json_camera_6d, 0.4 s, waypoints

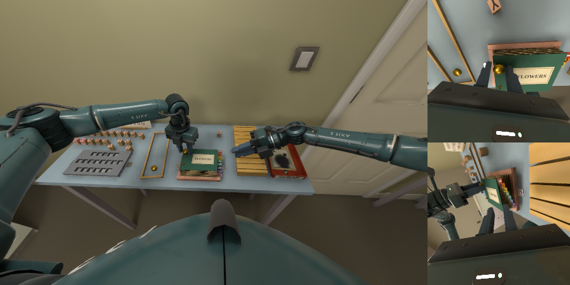R 87 37 542, -87 33 37, 49 63 60, 20. L -117 34 590, -1 70 71, 95 23 -21, 31. Base. Head 3 46. Camera 1371, 0 -70 -72
{"right": {"position": [0.087, 0.037, 0.542], "rotation": [0.032, -0.706, 0.708, 0.490, 0.628, 0.604], "gripper": 0.020}, "left": {"position": [-0.117, 0.034, 0.590], "rotation": [0.313, -0.672, 0.671, 0.950, 0.232, -0.211], "gripper": 0.031}, "base": [0.000, 0.000, 0.000], "head": [0.050, 0.801]}

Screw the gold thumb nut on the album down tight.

{"right": {"position": [0.087, 0.037, 0.542], "rotation": [0.033, -0.705, 0.709, 0.488, 0.630, 0.604], "gripper": 0.020}, "left": {"position": [-0.117, 0.034, 0.590], "rotation": [-0.571, -0.586, 0.574, 0.821, -0.403, 0.405], "gripper": 0.031}, "base": [0.000, 0.000, 0.000], "head": [0.048, 0.800]}
